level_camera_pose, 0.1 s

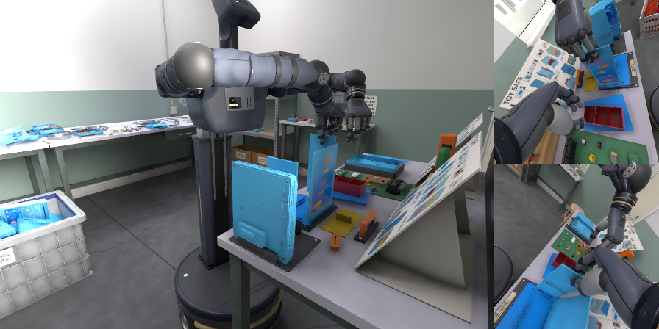R 239 163 784, 3 100 3, 66 -4 75, 0, tips 14 40 123, 23 52 125, 6 53 125, -10 42 56, -21 40 52. L 362 173 875, 0 100 0, 16 0 99, 20, tips 15 -29 124, 24 -64 125, 6 -64 125, -10 -40 66, -21 -39 59. Base. Camera 381, 0 30 96, 100 1 0
R560541446503600503566496575000t500500500i500500500m500500500r500500500l500500500 L591543469500600500516500599020t500500500i500500500m500500500r500500500l500500500 B500500500

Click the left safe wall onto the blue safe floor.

Rt506541474i495477488m499479486l502498502 L591543469500600501516499599019i500499500r500500499l499500500
